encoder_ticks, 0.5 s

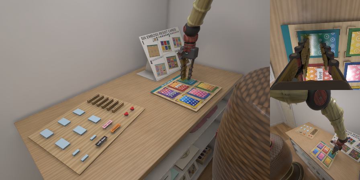R joints 42 49 37 57 0 38 51, 545 -454 42, 0 0 -100, -100 5 0, 26. Torso joints 410. Base. Camera 118 435 489, 61 -62 -49, -73 -68 -5
2520,2603,2466,2693,2051,2475,2630,26,410,0,0,2048

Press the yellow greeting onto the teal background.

2522,2615,2469,2690,2051,2467,2628,26,410,0,0,2048
